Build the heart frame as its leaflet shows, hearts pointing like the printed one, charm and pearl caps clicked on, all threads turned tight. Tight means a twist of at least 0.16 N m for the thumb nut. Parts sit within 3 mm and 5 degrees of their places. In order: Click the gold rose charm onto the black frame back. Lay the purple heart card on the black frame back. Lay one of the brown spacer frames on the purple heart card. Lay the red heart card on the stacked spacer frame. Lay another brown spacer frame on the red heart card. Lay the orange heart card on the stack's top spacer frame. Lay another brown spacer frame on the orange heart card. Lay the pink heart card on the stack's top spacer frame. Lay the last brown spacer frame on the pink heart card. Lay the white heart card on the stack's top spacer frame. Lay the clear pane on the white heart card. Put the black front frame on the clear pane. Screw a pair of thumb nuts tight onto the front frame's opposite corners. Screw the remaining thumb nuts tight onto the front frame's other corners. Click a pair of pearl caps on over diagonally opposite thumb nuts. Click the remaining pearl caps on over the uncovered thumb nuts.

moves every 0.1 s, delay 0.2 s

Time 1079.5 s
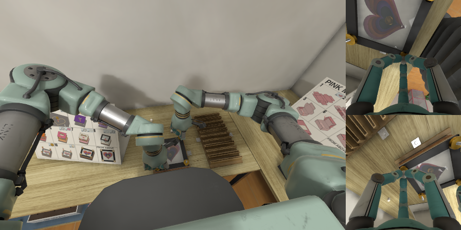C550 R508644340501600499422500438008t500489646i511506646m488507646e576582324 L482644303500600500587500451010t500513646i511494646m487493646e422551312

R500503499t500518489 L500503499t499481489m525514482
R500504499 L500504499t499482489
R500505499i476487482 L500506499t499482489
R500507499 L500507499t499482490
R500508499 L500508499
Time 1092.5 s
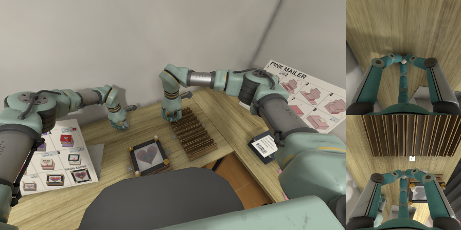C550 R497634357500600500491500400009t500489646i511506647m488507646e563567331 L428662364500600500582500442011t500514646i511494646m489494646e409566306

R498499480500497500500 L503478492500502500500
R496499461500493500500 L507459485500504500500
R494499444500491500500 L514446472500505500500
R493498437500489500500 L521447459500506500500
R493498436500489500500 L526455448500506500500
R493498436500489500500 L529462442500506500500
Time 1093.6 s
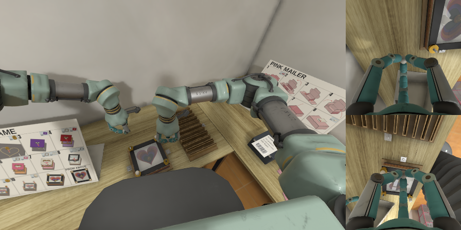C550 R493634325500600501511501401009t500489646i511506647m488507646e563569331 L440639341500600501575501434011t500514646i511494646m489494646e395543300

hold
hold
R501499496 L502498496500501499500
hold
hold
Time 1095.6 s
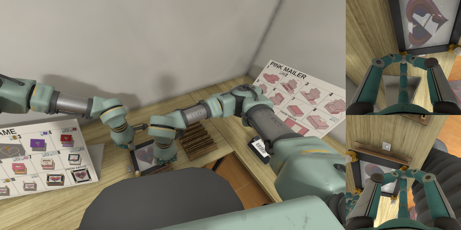C550 R491644309501600501521500402009t500489646i511507646m488507646e557578329 L449644325500600500572500430011t500514646i512494647m489494647e396545301

R500499499t500508496i490495495m511495494 Lt500491496i490505495m510507494
R500500499t500514492i482490489m518490489 L501500499t500485492i482510488m518511487
R500502499t500519488i476486482m525486482 L501502499t500480488i476514482m525515481
R500503499i476486482 L501503499t500480488i476514482
R500504499 L500504498
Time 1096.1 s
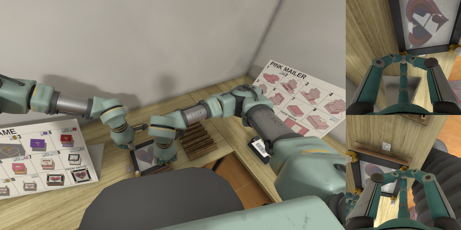C550 R491644309501600501520500402008t500490646i510506646m488507646e557578329 L449644325500600500572500430010t500513646i511494646m489494646e395545301

R500505499i476487483 L500505498i477514483
R501507499 L500506498
R501508499 L500507499
L500507499
R500507499
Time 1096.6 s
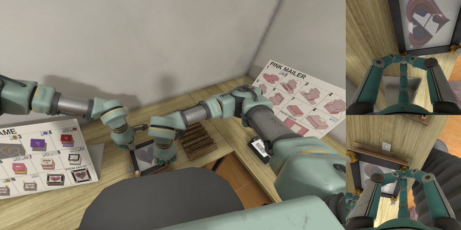C550 R491645310501600501520501402007t500490645i510506646m489506645e557578330 L449645325500600501572500430008t500512645i510494646m489494646e395546301

hold
Ri475486481
hold
hold
R500503499t500509495i487493492m513493493 L500503498t500490495i487507493m513508492
R500500499t500501500i500500501m501500500 L500500498t500500501i499500500m501500500
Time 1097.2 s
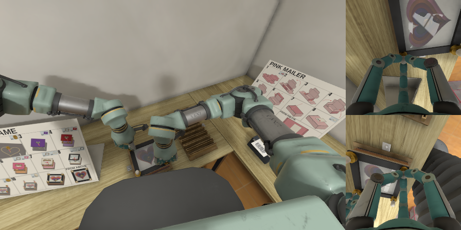C550 R491645310501600501520501402007t500490645i510505645m489506645e557579330 L448645326500600501572500430008t500512645i510495646m489494646e395547302

R500498499t500499500i501501500m499501500 L500498498t500502500i501499500m499499500
R501495499t500497500i502501500m498501500 L500495498t500503500i502499500m498499500
R503486499t500496500i502501500m497501500 L498486498t500503499i503499499m497499499
R506476499t500491500i507504500m493504500 L495475497t500508500i508496500m492496500e495480495
R517465501t500483501i515509500m485508501 L484464495t500517500i515491500m485491500
R529460503t500484501 L473459494t500515501i514492501
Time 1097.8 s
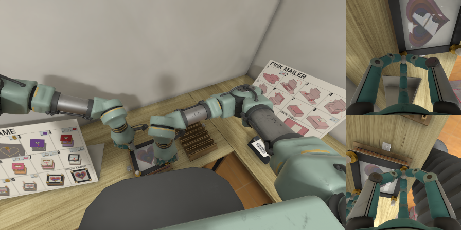C550 R491644309501600500521500402013t500486645i513507646m487508646e557578329 L449644325500600500572500430015t500516645i513493646m487493646e395545300

R539458506t500489501 L463457492
R545457506t500495500 L457457492
R547457507t500498500m498501500 L455457491e463477461
R545459506 L456460491i501499500e463486460
R533470504 L468470492e473493470
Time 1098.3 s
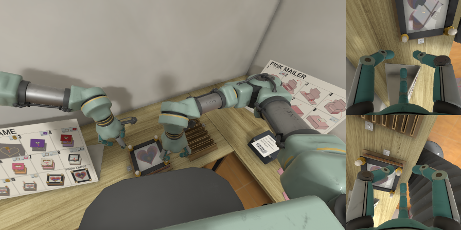C550 R501630311500600501520501402047t500468647i528515646m472516647e568568331 L439630323500600501572500430048t500532646i528484646m472484646e387534292

R520482502 L481482495e485497483
Le496498495
L498497499
hold
hold
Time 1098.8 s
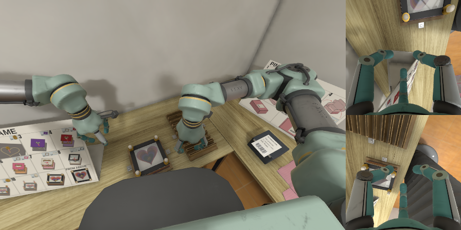C550 R513620313500600501520501402049t500467646i528516646m471516647e581559329 L427620321500600500572500430050t500533646i529484647m472484646e377530282

hold
hold
hold
hold
hold
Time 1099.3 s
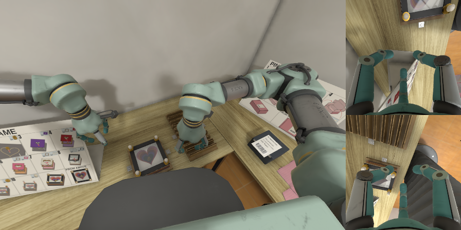C550 R513620313501600501520500402049t500467646i528516646m471516647e581559329 L427619321500600500572500430050t500533646i529483647m472484646e377530281

hold
hold
hold
hold
hold
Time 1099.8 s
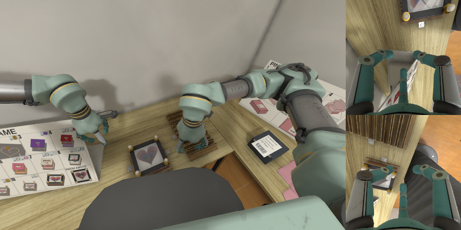C550 R513620313501600500520500402049t500467646i528516646m471516647e581559328 L427620321500600500572500430050t500533646i529483647m472484646e377530281

done
